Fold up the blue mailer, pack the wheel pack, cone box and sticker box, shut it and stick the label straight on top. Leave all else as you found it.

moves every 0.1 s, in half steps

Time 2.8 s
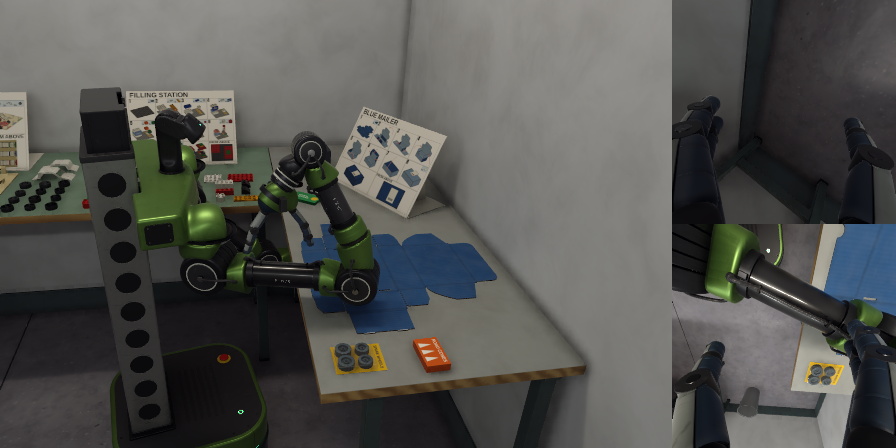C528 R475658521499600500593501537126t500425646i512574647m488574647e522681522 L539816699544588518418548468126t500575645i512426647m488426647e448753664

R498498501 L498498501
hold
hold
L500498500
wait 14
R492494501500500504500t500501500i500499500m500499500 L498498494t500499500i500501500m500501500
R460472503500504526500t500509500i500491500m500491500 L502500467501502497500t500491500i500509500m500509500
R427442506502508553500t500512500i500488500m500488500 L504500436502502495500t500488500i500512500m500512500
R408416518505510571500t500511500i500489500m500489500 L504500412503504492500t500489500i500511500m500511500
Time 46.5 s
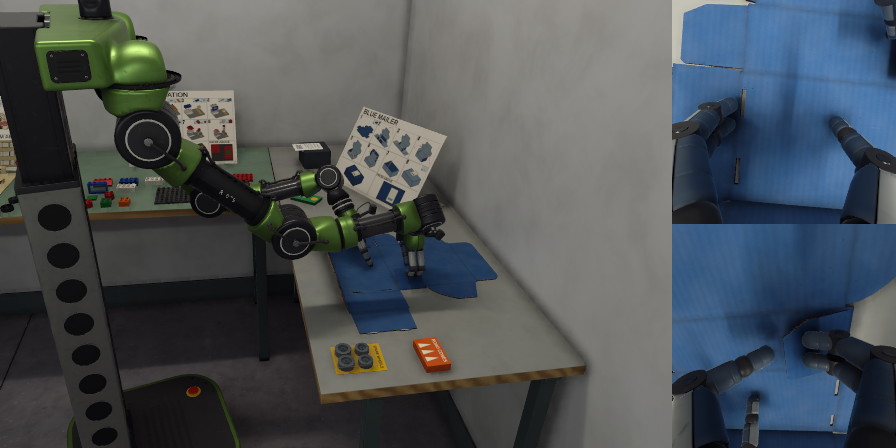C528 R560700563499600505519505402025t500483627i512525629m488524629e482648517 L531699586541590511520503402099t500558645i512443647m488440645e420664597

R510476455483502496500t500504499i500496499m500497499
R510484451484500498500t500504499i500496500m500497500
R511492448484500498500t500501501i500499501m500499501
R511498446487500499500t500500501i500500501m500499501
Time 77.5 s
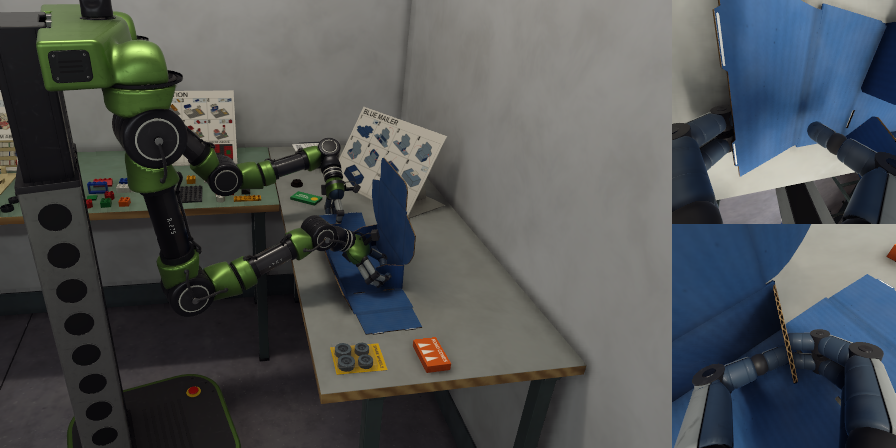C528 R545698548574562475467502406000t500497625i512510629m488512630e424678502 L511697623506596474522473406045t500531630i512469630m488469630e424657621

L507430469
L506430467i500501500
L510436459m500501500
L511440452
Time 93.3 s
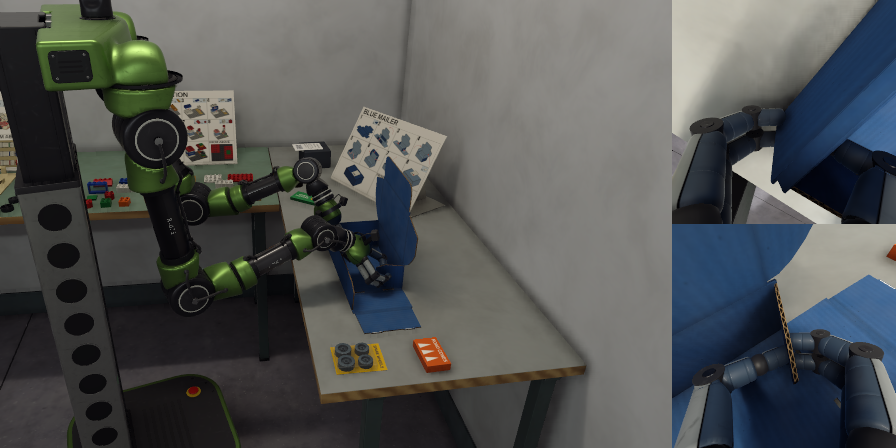C528 R545698547574562475467502406000t500497625i512510629m488512630e424678502 L505699594508599513571504430015t500526627i512493630m488495629e407671598

L500512500
L500518500
L499520498t500491497i500513490m500507496
L501520497
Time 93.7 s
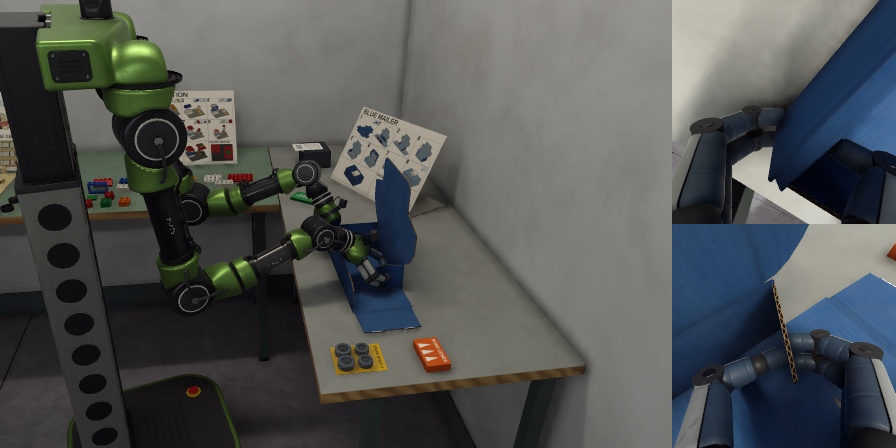C528 R544698548574562475467502406000t500497625i512510629m488512630e424678502 L505701595508599513571503430014t500526627i512493630m488495628e406671598

L501520497
L501526497
R492530497 L501528497
L501530497t500490495i500509495m500506498
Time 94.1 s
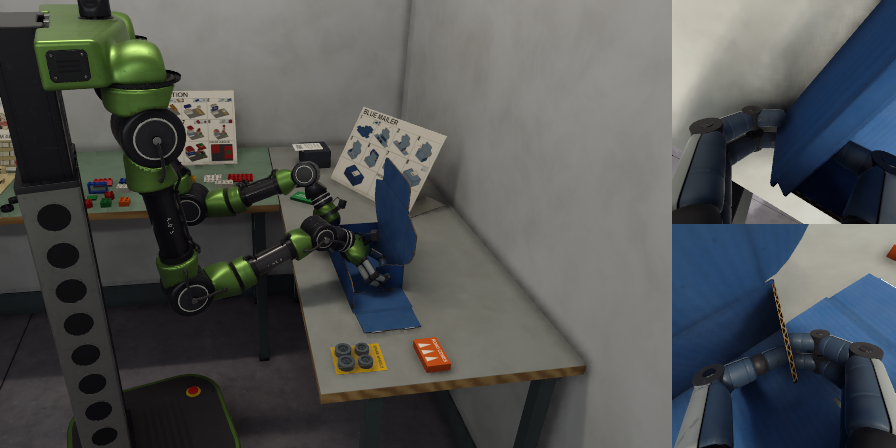C528 R544698548574562475467501406000t500497625i512510629m488512630e424678502 L505702595509599512571502430013t500525626i512493628m488496626e405671598

R493532499 L501532497
L501532497
L501530497
hold
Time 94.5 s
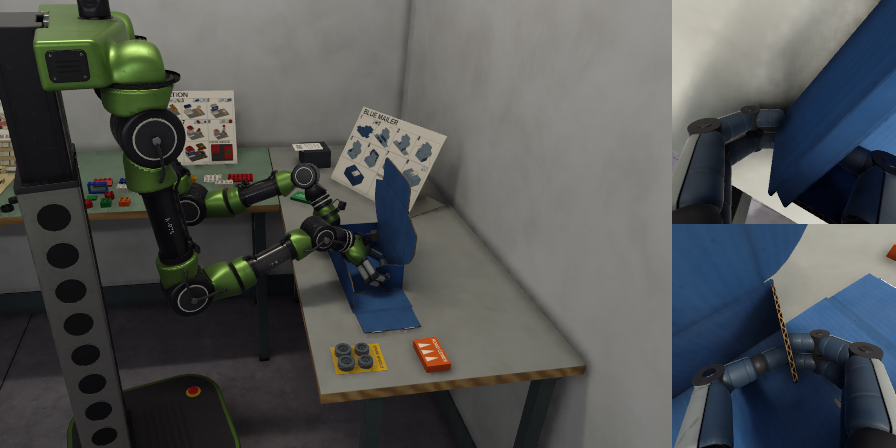C528 R544698547574562475467502406000t500497625i512510629m488512630e424678502 L505703595510599512571502430012t500523624i512492629m488496626e405671598

hold
Lt500494498
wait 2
L501528497
L501530497
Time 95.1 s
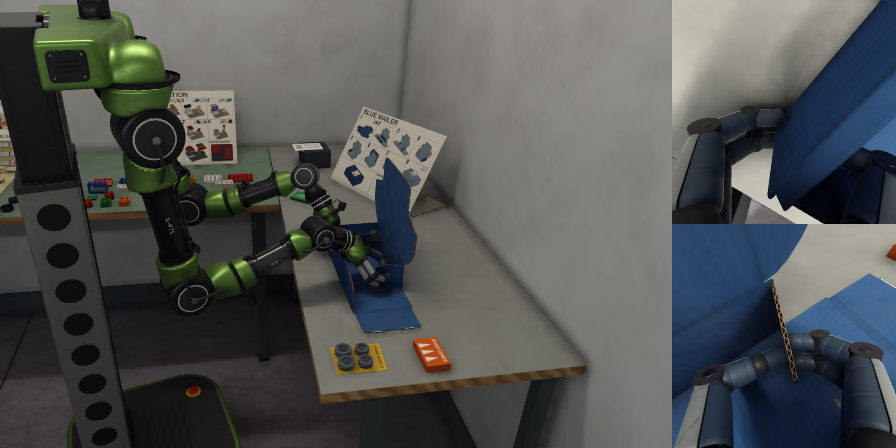C528 R544698547574562475467502406000t500497625i512510629m488512630e424678502 L505703594510599512571502430011t500522624i512492629m488496626e405671598

L501534497
L502532499
Lt500496500
hold
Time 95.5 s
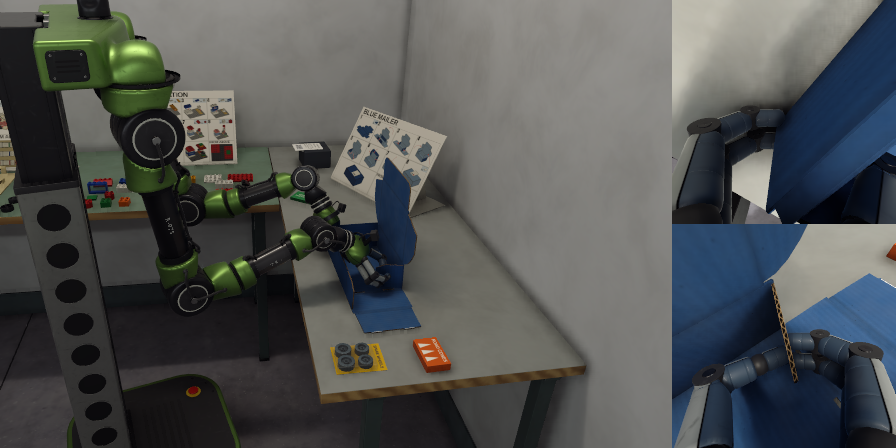C528 R544698547574562475467502406000t500497625i512510629m488512630e424678502 L505705594510599512571502430009t500520623i512492629m488497625e405672598

hold
L504516499
L504506499
L504498499
L502494499
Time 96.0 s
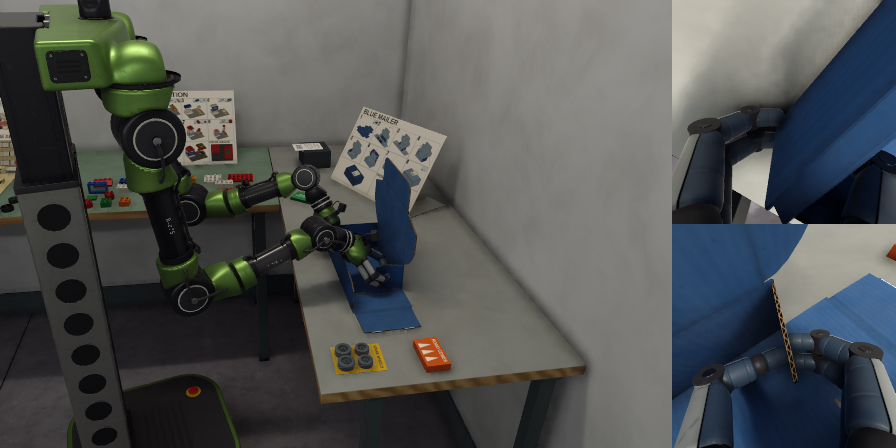C528 R544698548574562475467502406000t500497625i512510629m488512630e424678502 L505704594509599512571502430009t500520623i512492630m488497626e405671598

L502494499
Li500511493m500505497
Lt500492498i500515492m500509496
hold
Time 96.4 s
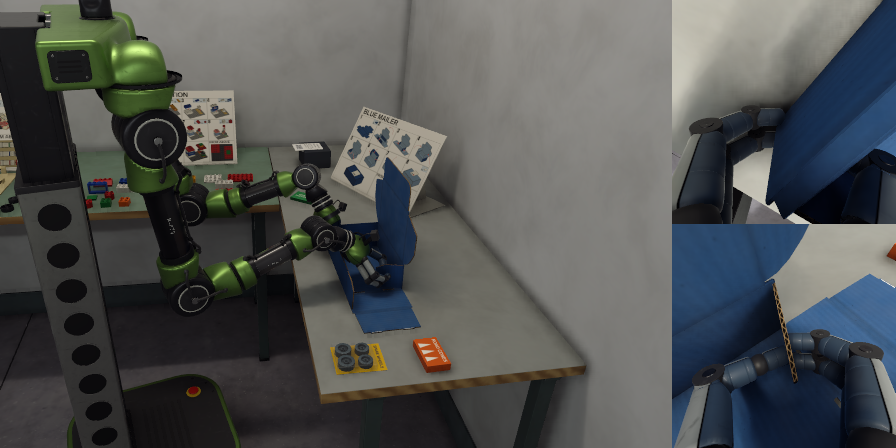C528 R544698548574562475467501406000t500497625i512510629m488512630e424678502 L505704595508599513571503430008t500520624i512492631m488497627e405671598

Lt500492497
hold
R502500499500500500500 Lt500492496i500514490
R507496497501500502500
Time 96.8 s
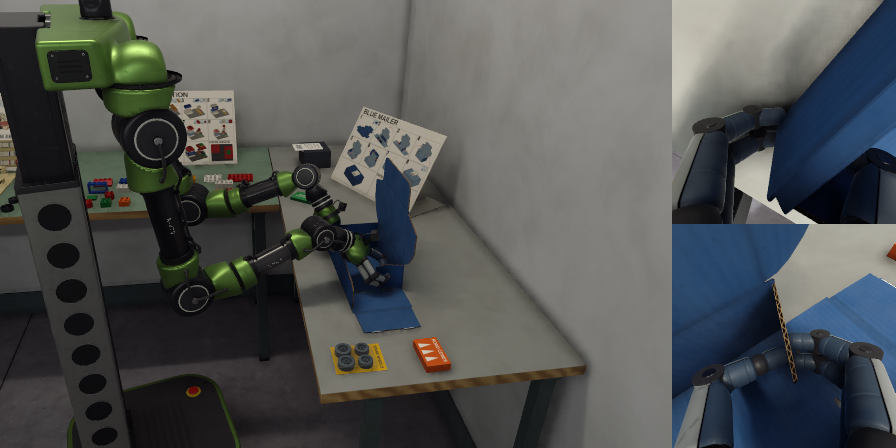C528 R544698548574563475467501406000t500497625i512510629m488512630e424678502 L505704595508599513571503430007t500520625i512493632m488498628e405671598

R512492493t500508495i500491496m500490495
R512492493t500503498i500497498m500496498
Rt500499500i500501500m500501500 Li500512491
Rt500498500i500502500m500501500 Lt500495498i500510493m500503497
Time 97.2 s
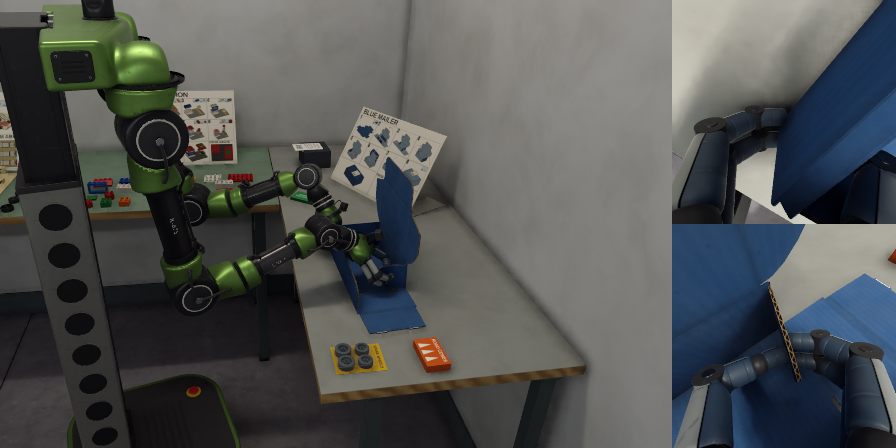C528 R546697547573564475467501406000t500497626i512510630m488513631e426678502 L506703594508599513571503430005t500520625i512495631m488500627e406671598

Rt500497500i500503500m500502499 Lt500496499i500509494m500502498
Rt500496500i500504500m500503499
Rt500486501i500512500m500512498
Rt500481502i500512500m500513499 Lt500494498i500511494m500505498
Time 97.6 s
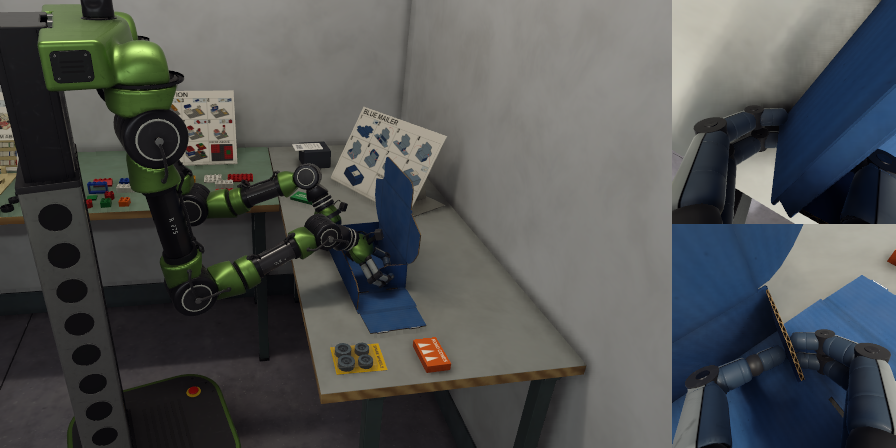C528 R547697547573563475467501406006t500493626i512514630m488516631e426678502 L506703594508599513571503430006t500520626i512495631m488500627e405671598

Rt500484503m500510500
hold
hold
hold
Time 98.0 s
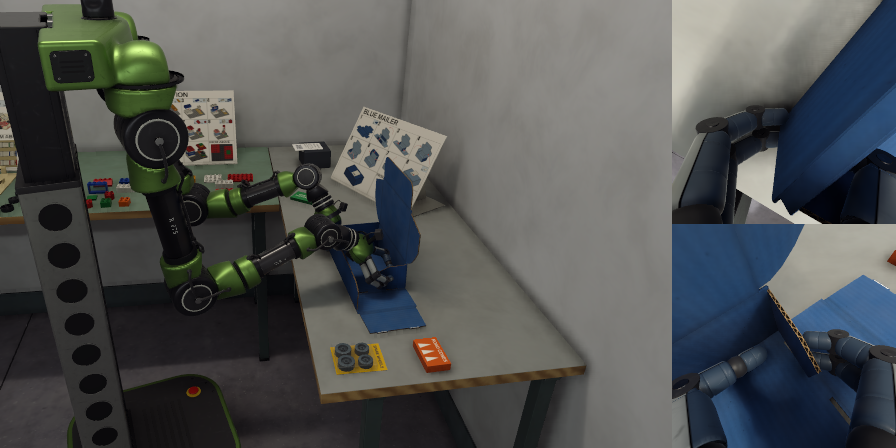C528 R547697547573563475467501406035t500475629i512525630m488528631e426678502 L506704594508599513571503430005t500520626i512496632m488501628e405671598

R498498501
hold
R498490501
R497452499
R498412501502500499500
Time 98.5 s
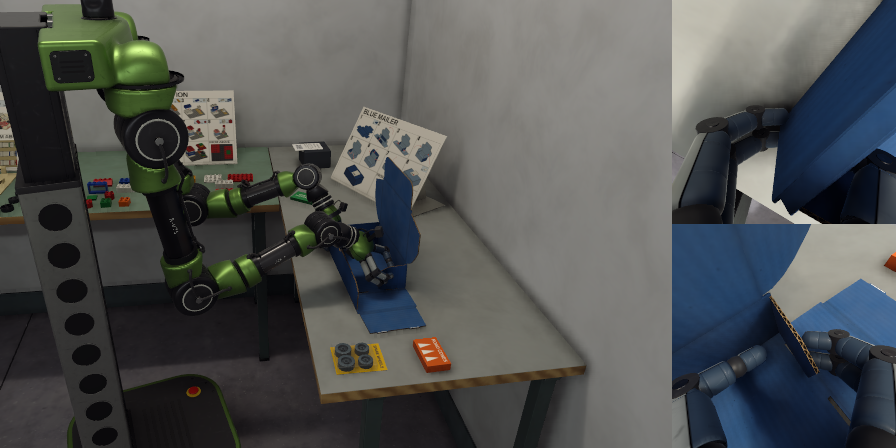C528 R547693547574563475467502406035t500474629i512525630m488528631e426678503 L506704594508599513571503430005t500520626i512496632m488501628e405671598

R495388504517494489500
R491390510532488478500
R480400532549482472500m500499500
R472410559553476472500m500497500
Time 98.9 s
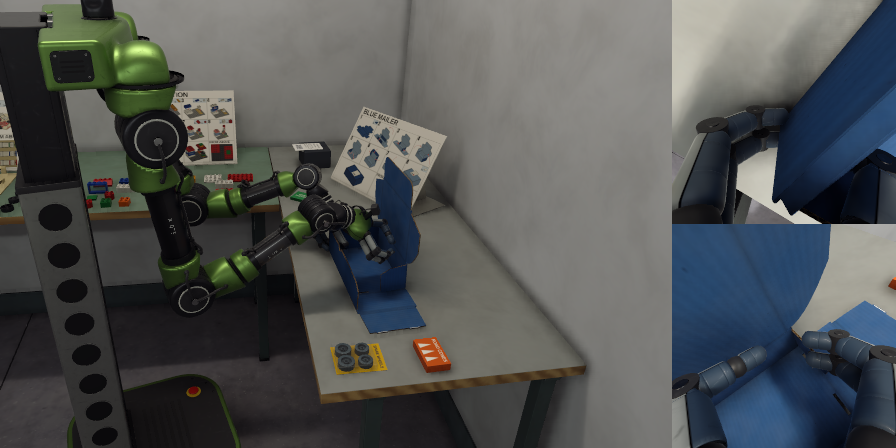C528 R545674551581558493475524406035t500474629i512525630m488528631e425678501 L506704594508599513571503430005t500520626i512496632m488501628e405671598

R465426585549468482500
R462444604538464493500
R463466616526458505500
R463482623513456512500
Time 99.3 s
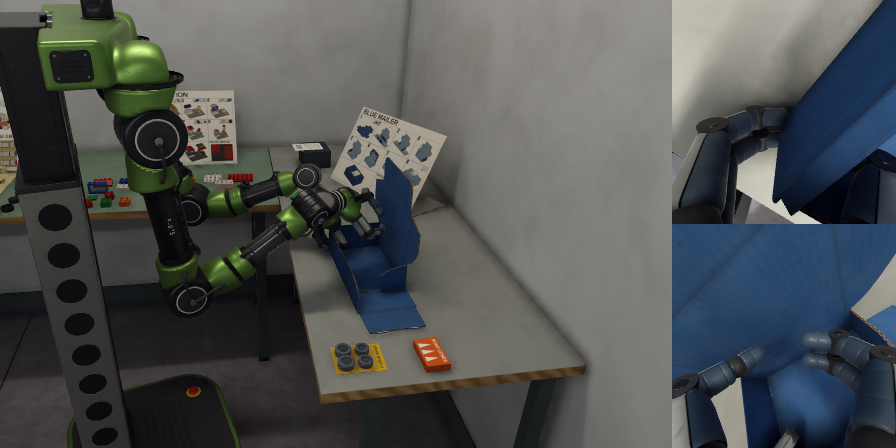C528 R540666566582553519493543410034t500474629i512525630m488525631e423678501 L505704594508599513571503430005t500520626i512496632m488501628e405671598

R466498626501452519500 Lt500493497
R466512626492448523500
R469524627484446526500
R472536623479444528500
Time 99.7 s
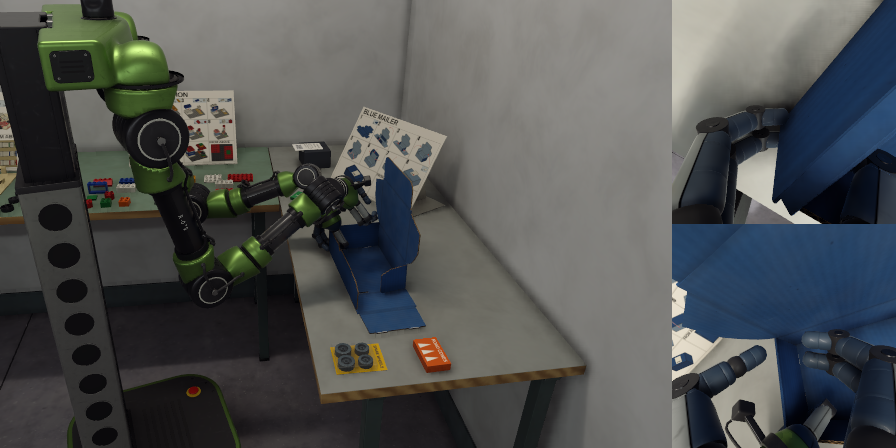C528 R533668591564565541517541410034t500474629i512525630m488525631e433676508 L506704594508599513571503430005t500520626i512496632m488501628e405671598

R476546622472442533500
R478548612469442534500
R486534579476458527500
R492516540
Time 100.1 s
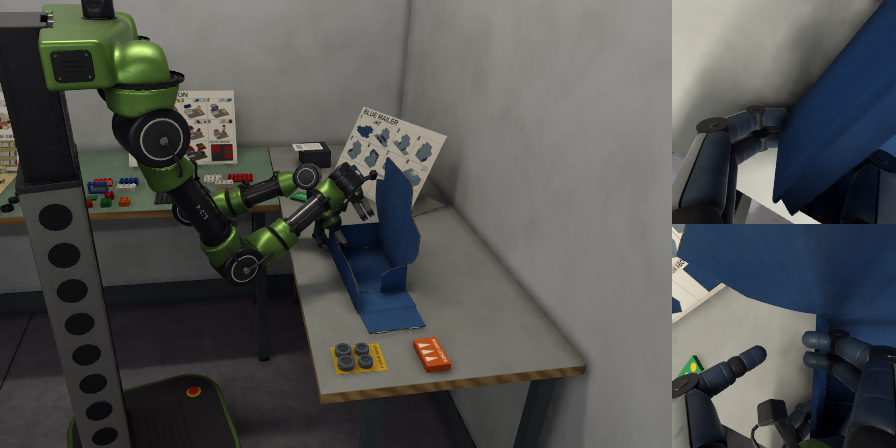C528 R529676608539580545537531413034t500474629i512525630m488525631e448669520 L506704594508599513571503430005t500520626i512496632m488501628e405671598

R496504510496492506500
hold
hold
R497504499
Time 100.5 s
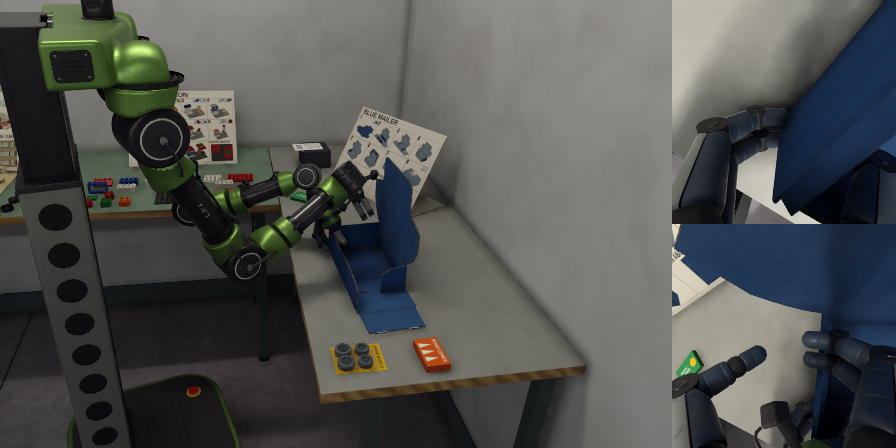C528 R529676609537581545538531413034t500474629i512525630m488525631e450668522 L505704594508599513571503430004t500520626i512496632m488501628e405671598

R496522501501500497500
R493540503
R494540500501500497500
R495530498
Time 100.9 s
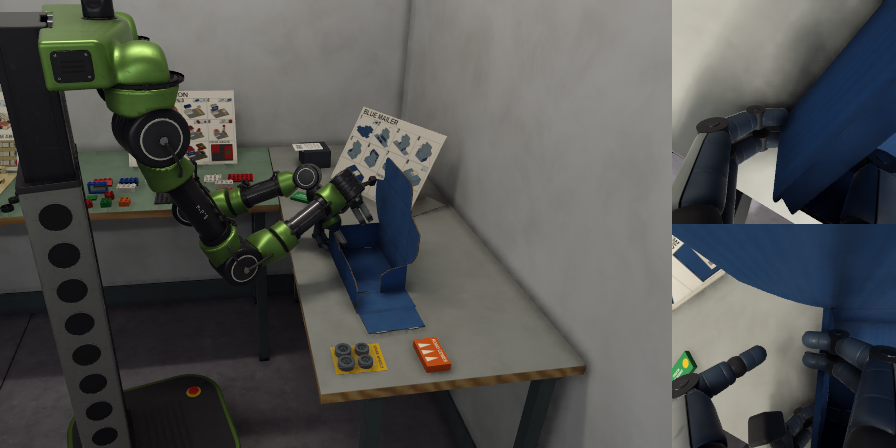C528 R529681609538581546539531413033t500474629i512525630m488525630e448669520 L505704594508599513571503430004t500520626i512496632m488501628e405671598

R498524494
R496528495500500500500
R496530495i500500501m500503503 Lt500492496i500511493m500504497
R495534498m500505504 Lt500492495i500512492m500505496
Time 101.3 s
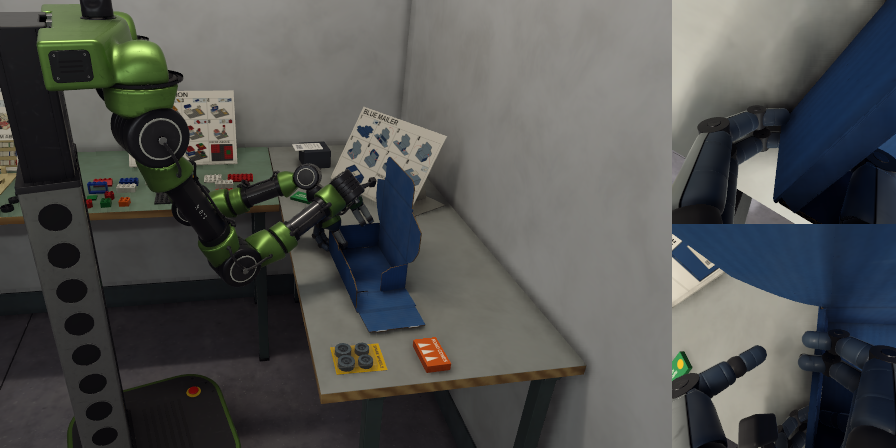C528 R529682608539580545540530413031t500474629i512525630m488520627e448669520 L505704595507599513572504430000t500517625i512497631m488502627e405671598

R495536498m500507505 Lt500491495i500512491m500506496
R495536498m500509507 Lt500493496
R494536496m500511508
R494538496m500513509
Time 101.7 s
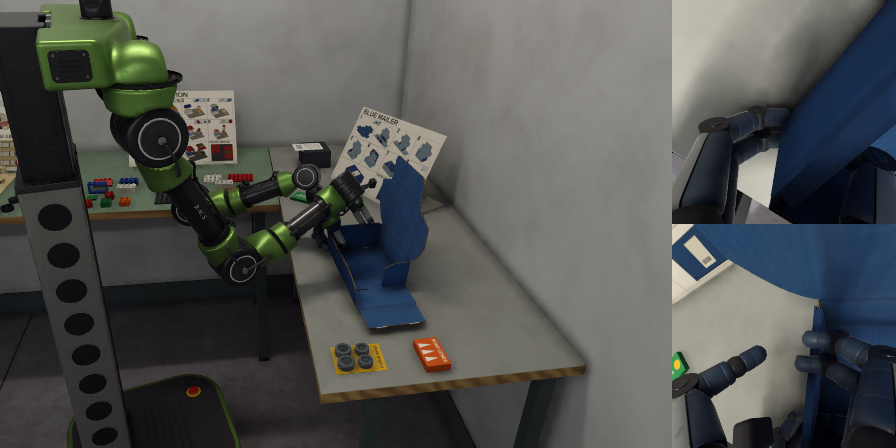C528 R529682608539581544540529413029t500474629i512525631m488517625e448669520 L505704595508599513572503430000t500516625i512497631m488502627e405671598

Rm500516509
Rm500518510
Rm500520511
Rm500521511
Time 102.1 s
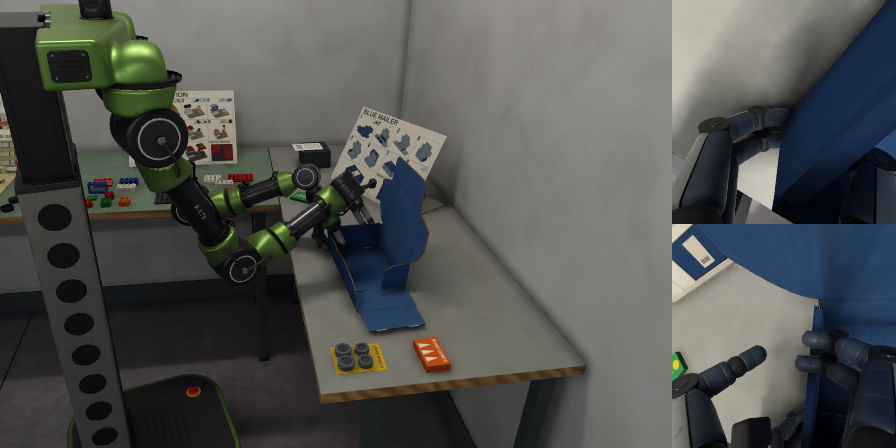C528 R529683607539581544540529413030t500474629i512525631m488517626e448669520 L505704595508599513572504430000t500516625i512497631m488503627e405671598

Rm500523512
R494538500m500524511
R494542500m500525511
Rm500525510
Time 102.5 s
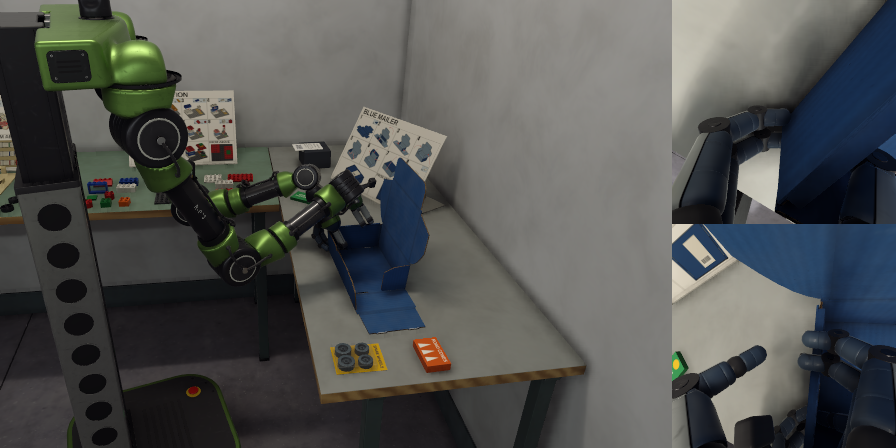C528 R529682608539581544539528413031t500474629i512525631m488520628e448669520 L505704595508599513572504430000t500516625i512498631m488503627e405671598

Rm500525510
Rm500525510
Rm500526510 L503500497
hold
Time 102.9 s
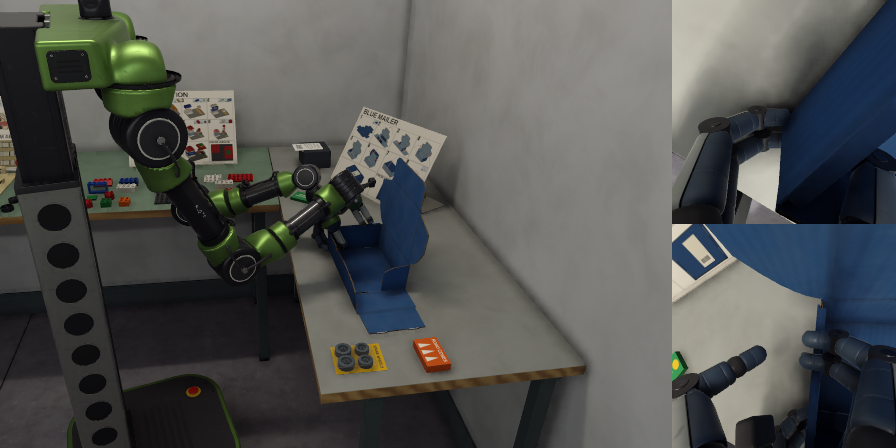C528 R529682608539581543539528412032t500474629i512525631m488522629e448669520 L505704595508599513572504430000t500516625i512498631m488503627e405671598

L503502497
Rm500525509
Rm500525508 L503504497
Rm500526508
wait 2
R502520506 L503504501
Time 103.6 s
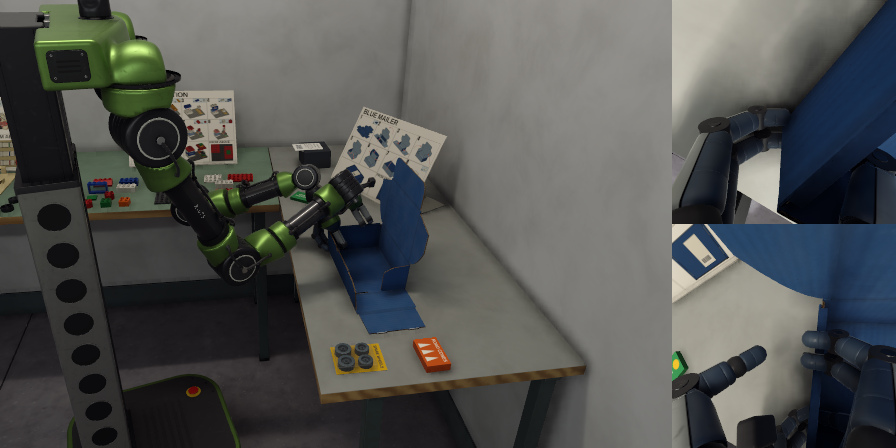C528 R529682608540581544540528412033t500474629i512525631m488523629e448669520 L505704595508599513572503430000t500517625i512498631m488503627e405671598

R503496514 L503502503
R506482515
R509470505t500495501i500504500m500525505
R511450474t500494500i500505499m500519501
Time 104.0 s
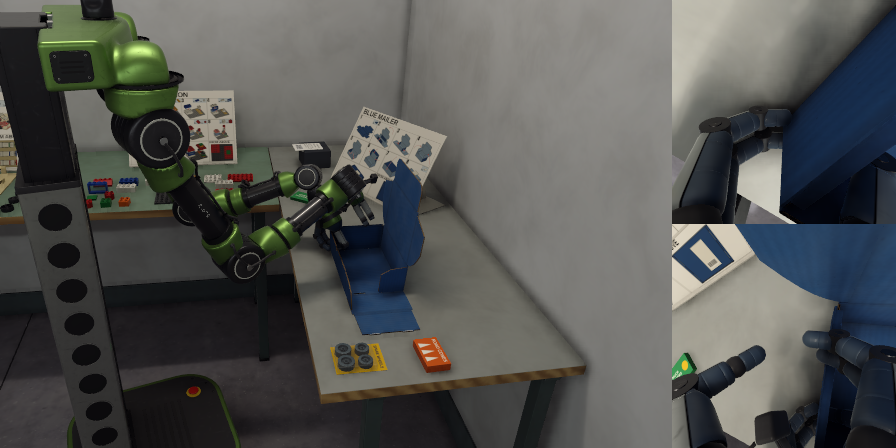C528 R530679610538581544539530413046t500472630i512527631m488544637e450668522 L506704595508599512571503430000t500517625i512499630m488503626e406671598

R511426442t500495500
R510412418504502500500i500503500m500495497
R506416409503506503500m500483496 L496502501
R491432402501508504500m500481495 L499502518500504500500
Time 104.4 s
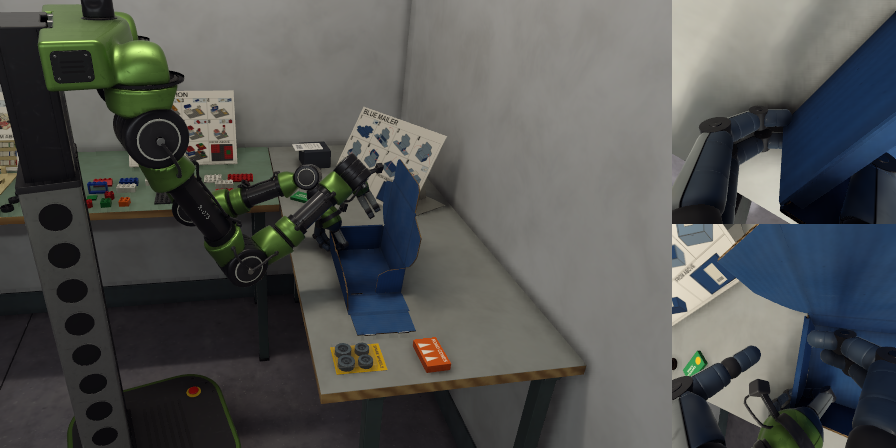C528 R532665597538580546537532413050t500469629i512530631m488540633e452668519 L506704595508599513571503430000t500517625i512499630m488503626e405671598

R472450399499508507500m500487497 L500502539500508500500t500493497i500509494m500503499
R449474400494504511500 L502502559500512500500t500493496m500504498
R434494401488502513500 L502502575500516500500t500492496i500510493
R424512408483498516500 L504502585499518498500t500490495i500512493m500506498
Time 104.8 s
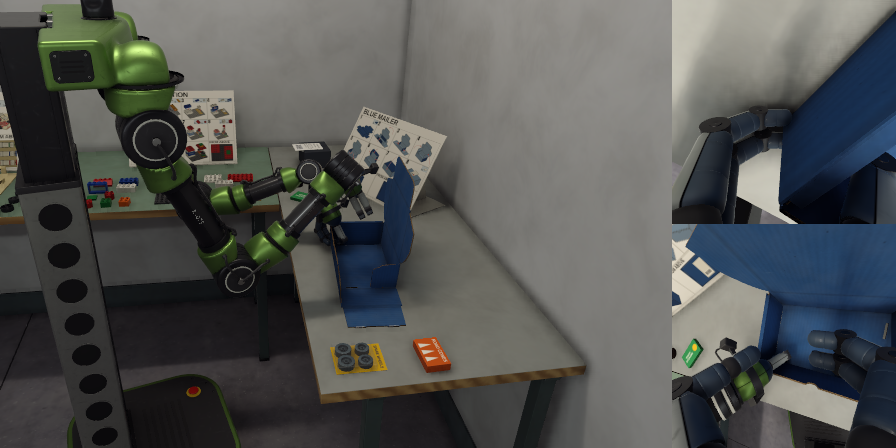C528 R525660581535583543533532411045t500469629i512530631m488532631e449671512 L506704603508599512567504426000t500517625i512499630m488503626e407671601

R421522411479496517500 L504502591499520498500
R418530414475492519500 L505502593500520500500
R419536416471492520500 L507502592500520500500
R420540418470490521500 L507502588500518500500
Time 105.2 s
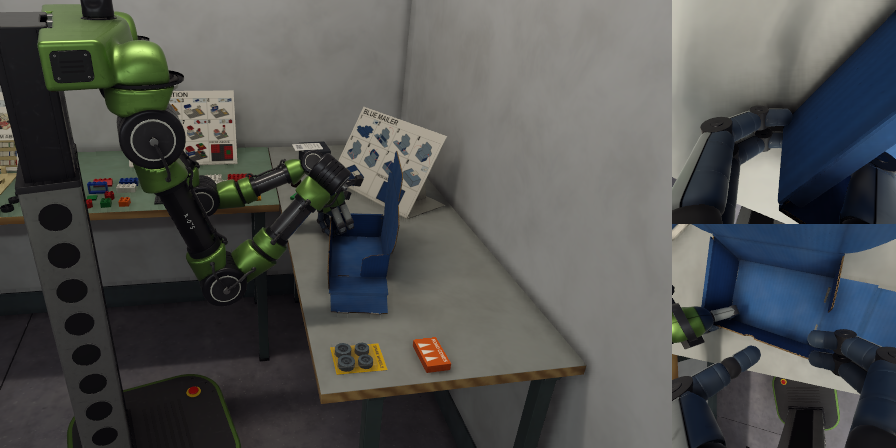C528 R510666564524592531534521408045t500469629i512530631m488531631e442674507 L507704620510599511557503418000t500517625i512499631m488504627e410669607

R426542422470490523500 L507502581500516500500
R447530444477492518500 L505502571500514500500
L504502559500514500500
L503502540
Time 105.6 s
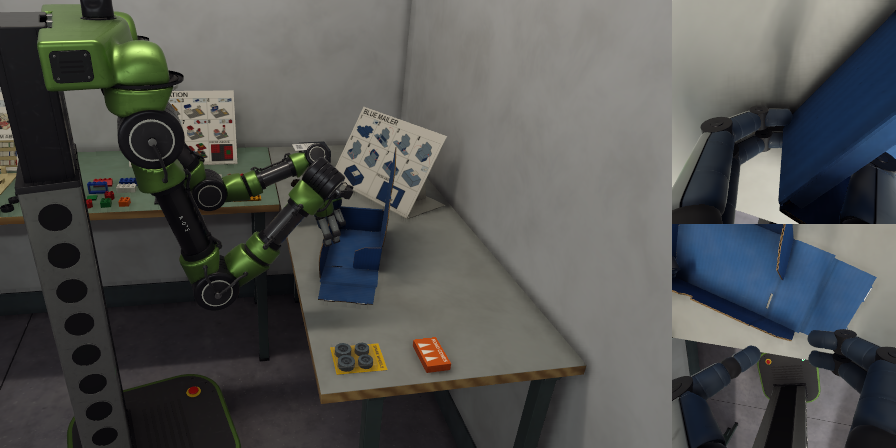C528 R502670555515597520536514408045t500469629i512530631m488531631e438675505 L509704632511599510549504413000t500517625i512499631m488504628e414666613

hold
L499502507
hold
hold
hold
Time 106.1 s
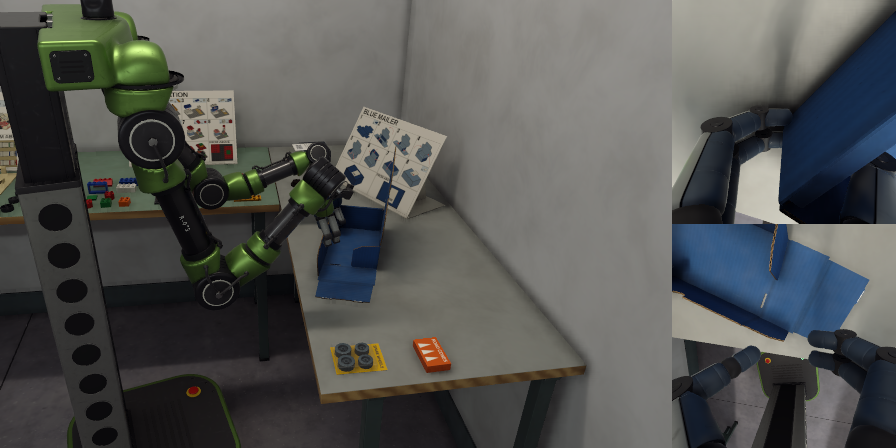C528 R502671555515597520536513408045t500469629i512530631m488531631e439675505 L509704633511599510548504412000t500517625i512499631m488504628e415665614

Lm500506496
R494500500
hold
hold
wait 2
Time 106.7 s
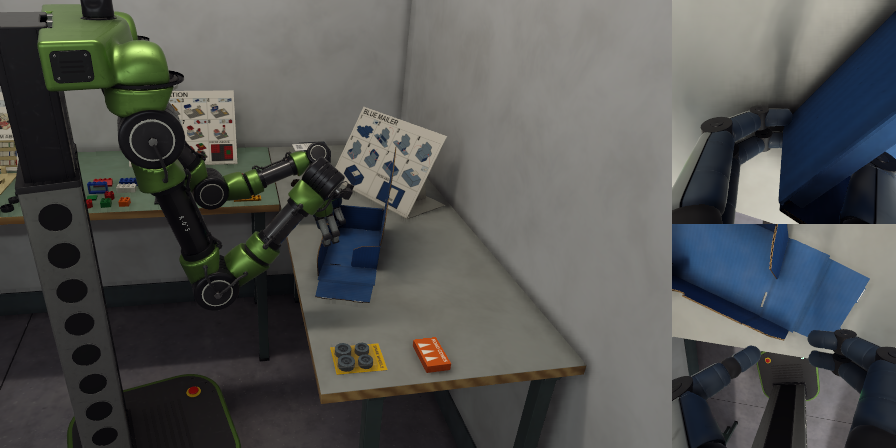C528 R501671555515597520536513408045t500469629i512530631m488531631e438675505 L509704633511599510548504412000t500517625i512499631m488504628e415665614

R472512479502506499500 L499500498
R448528461504512499500 L502498495t500493497i500509494m500505497
R423544458505514496500 Lt500497499i500503498m500502499
R420552474503512492500 Lt500501500i500499500m500499500
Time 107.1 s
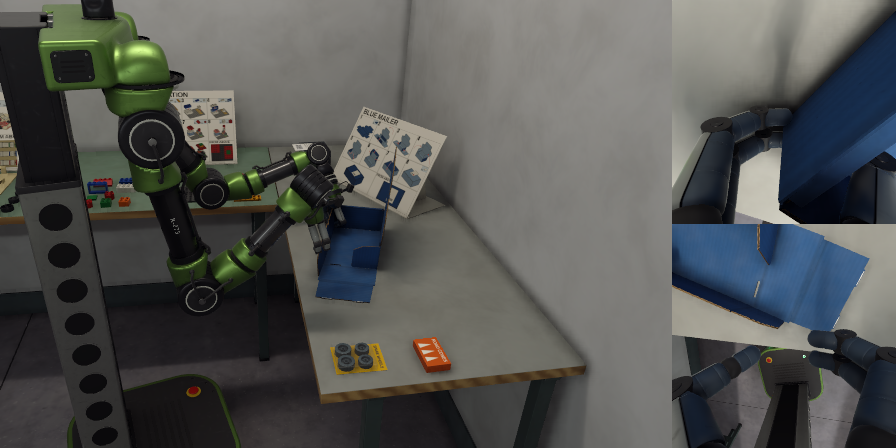C528 R497673551516597520532514406045t500469629i512530631m488531631e428677501 L509704633511599510548504412000t500517625i512499631m488503628e415665614

R451566500 L499496498t500502500i500498500m500498500
R489578522496500495500 Lt500504500i500497500m500497500
R527588530493498499500 Lt500504500i500496500m500495500
R544584528490498502500 L500490500t500505501i500492499m500491501
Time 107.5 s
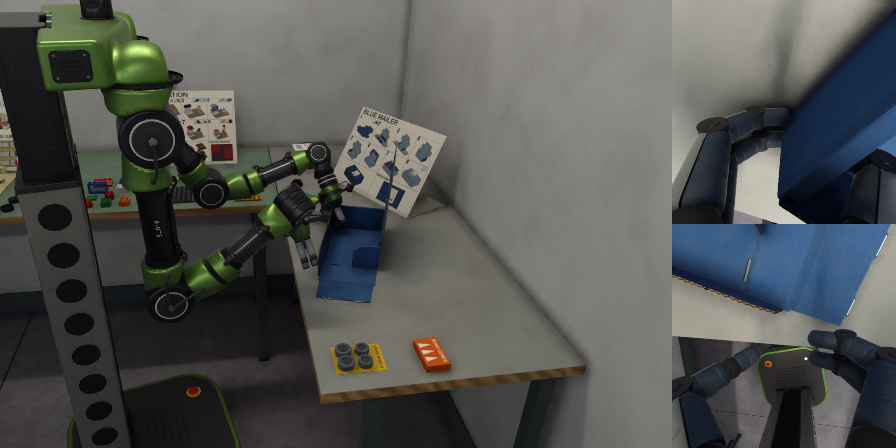C528 R490687552520596519530512405045t500469629i512530631m488531631e415678497 L509704633511599510548503413006t500521625i512496632m488500628e415665614

R536558516 L500452500t500514507i500479499m500477502
R517528506 L499406498t500521518i500476500m500474502
R503506501500500500500 L499374498499498498500t500522517i500470512m500467514
L501366493500494500500t500520511i500480514m500477515
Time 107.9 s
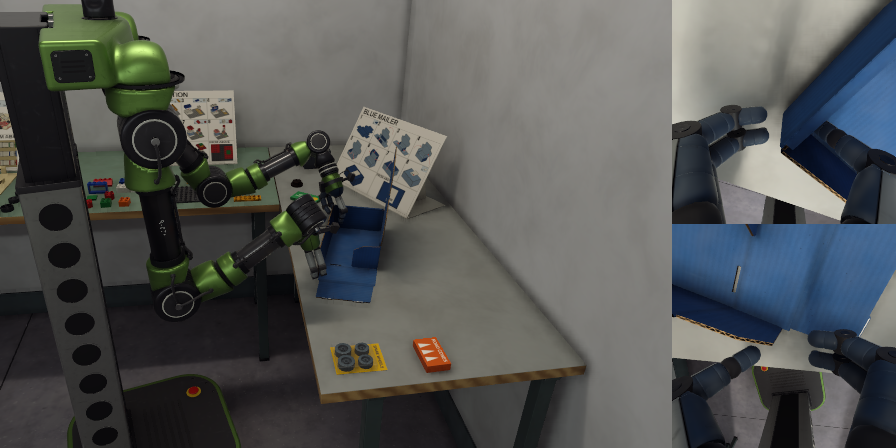C528 R495695554518597516530510405045t500469629i512530631m488531631e418678498 L509691633511599510549503413052t500541641i512471634m488474634e417664615

L519380471499484503500t500511505
L541404442496474506500t500503501i500494505m500493505
L562440413491472510500t500497501m500496503
L569476399487472512500t500494500
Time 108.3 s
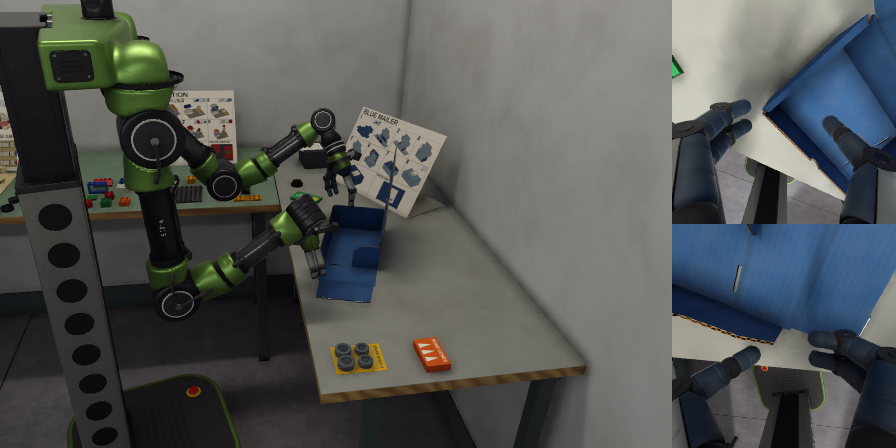C528 R495695554518597516530510405045t500469629i512530631m488531631e418678498 L515674625508599509559503419076t500550645i512457646m488457646e427658613

L566520402486470512500t500495500i500499501
L554560420486468512500
L534596450490476508500
L514614477
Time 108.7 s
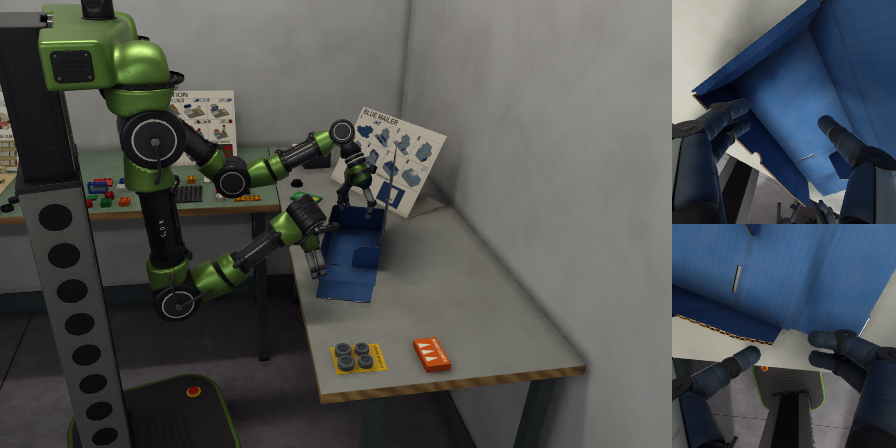C528 R495695554518597516530510405045t500469629i512530631m488531631e418678498 L525681610499600502572502430073t500546645i512456647m488456647e433653608

L500588494
L496550501
L496514501
L498502501499500498500
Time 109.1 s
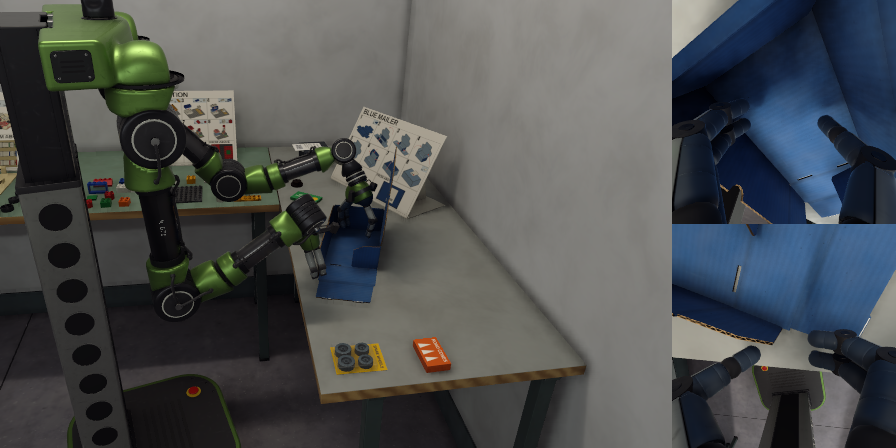C528 R495695554518597516530510405045t500469629i512530631m488531631e418678498 L526693610498600501573502431073t500546645i512456647m488456647e430655607

hold
L498500501
L496512501
L496526501
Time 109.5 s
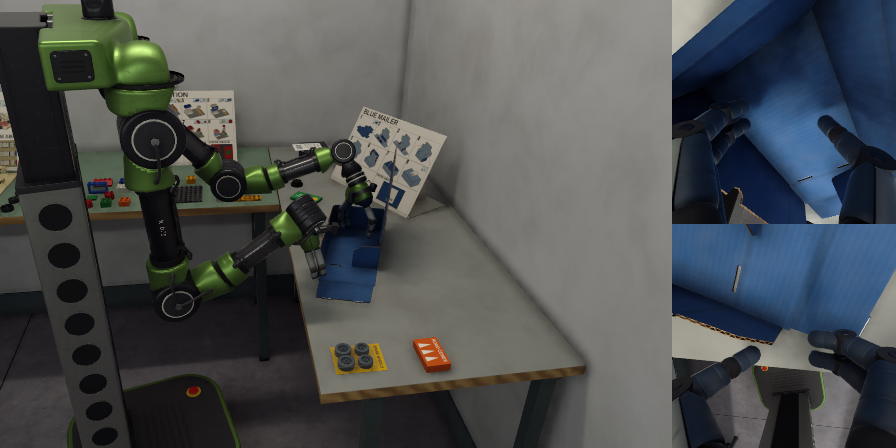C528 R495695554518597516530510405045t500469629i512530631m488531631e418678498 L526693610499600501573501431073t500546645i512456647m488456647e430656607

L496536501
L498538501
L498526501
hold
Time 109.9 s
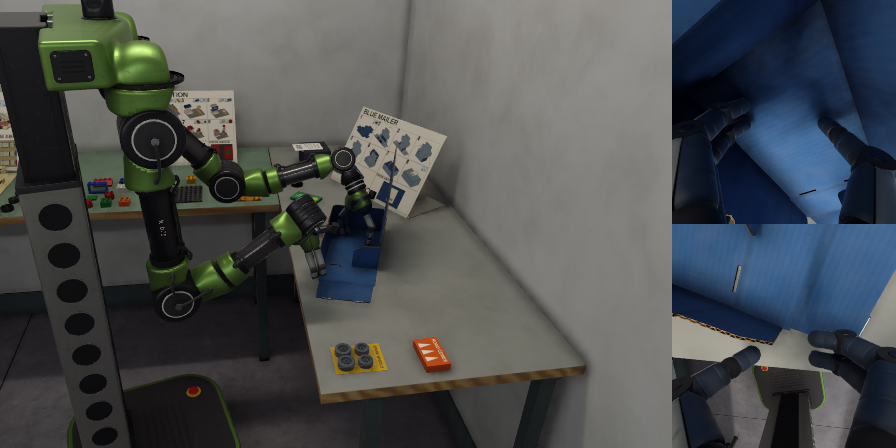C528 R495695554518597516530510405045t500469629i512530631m488531631e418678498 L526699610499600501573501431073t500546645i512456647m488456647e429657607

L498502501
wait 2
L498502501t500499500
L498508501
L498514501
L498520501
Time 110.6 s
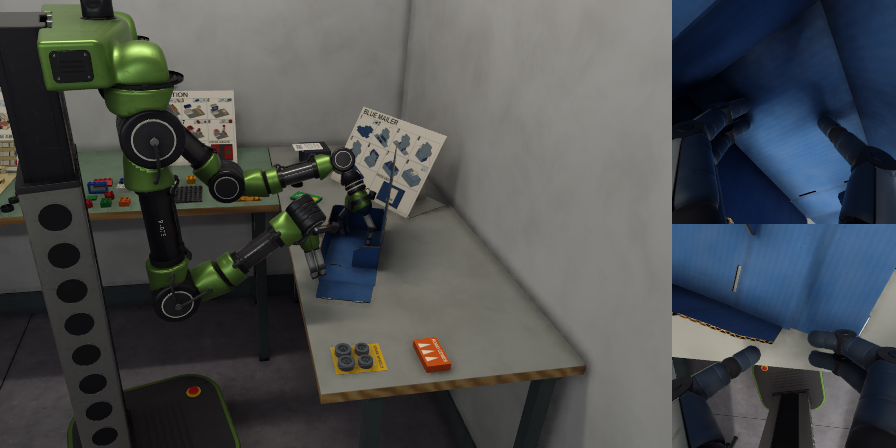C528 R495695554518597516530510405045t500469629i512530631m488531631e418678498 L526700610499600501573501431073t500545645i512456647m488456647e429656607

L496524501t500499501
L496530501i500501500
L496532501
L496534501i500502500
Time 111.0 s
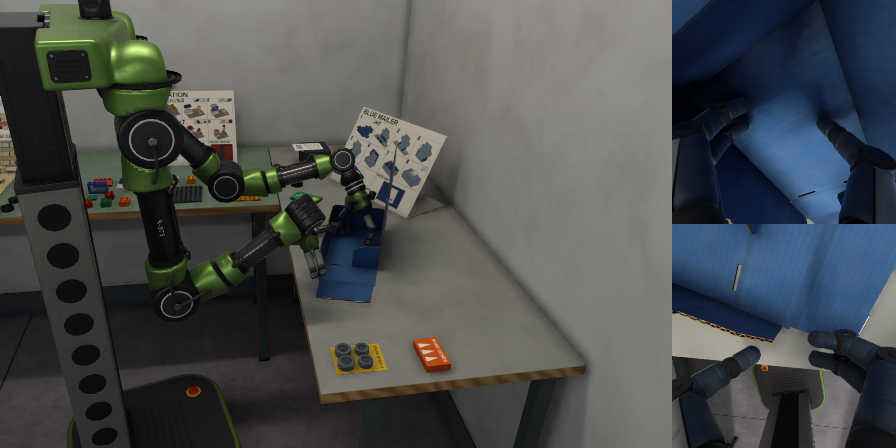C528 R495694553519597516530510405045t500469629i512530631m488531631e418678498 L526700610500600501573500431073t500544645i512454646m488455646e429656607

L494536502m500502501
Li500503501
Lt500501501m500503501
Li500504501
Lm500504501
Lt500501501
Lt500501501i500504501
hold
R489506489499500503500 Lt500501501i500505501m500504501
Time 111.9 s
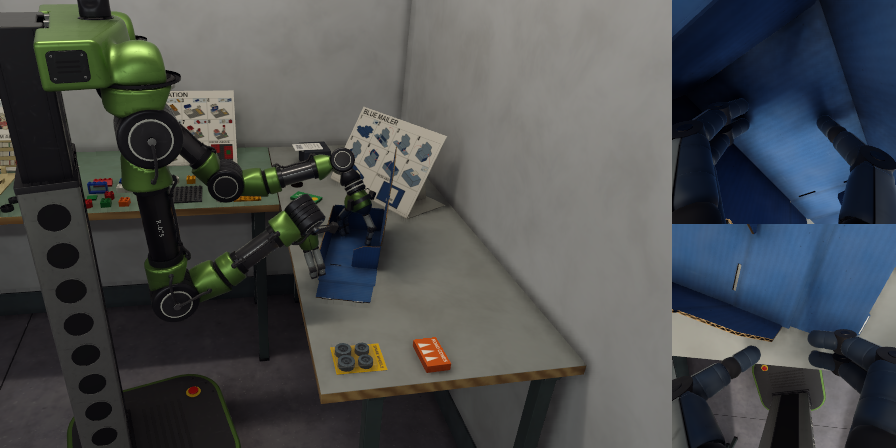C528 R494694553519597516530510405045t500469629i512530631m488531631e418678498 L526700610500600501573500431073t500545645i512455646m488455646e429656608

R463514467496502506500
R454522460495502509500
R467524470 Lm500505501
R504514499499500503500 Li500505501
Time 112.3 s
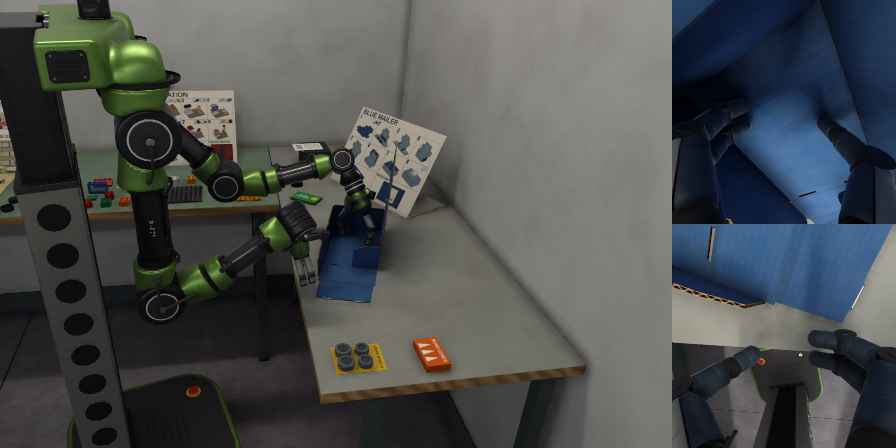C528 R488698548515598514529509405045t500469629i512530631m488531631e411678495 L526700610500600501573500431073t500545646i512455646m488455646e429656608

R544498528503498497500 Li500505501
R557488540504498494500 Lm500505501
R542488530504500494500 Li500505501
Lm500505501
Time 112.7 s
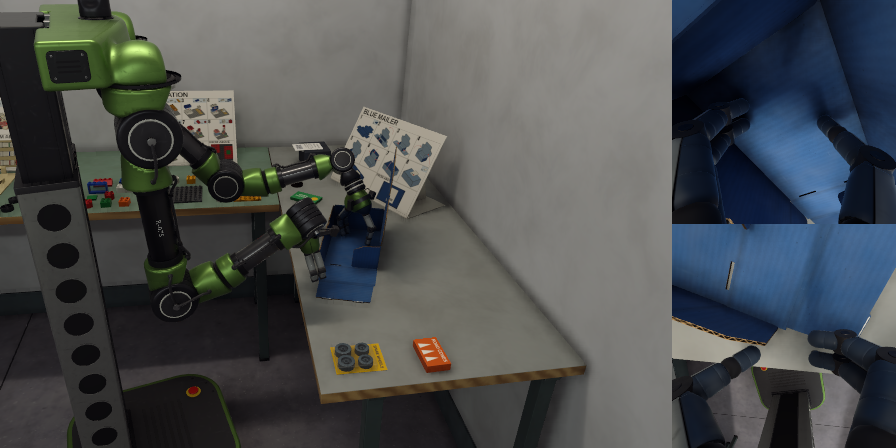C528 R495696553518597516530510405045t500469629i512530631m488531631e418678498 L526700610500600501573500431073t500545646i512455646m488456646e429656608

R506498504
Lt500501500m500505502
hold
Li500506501
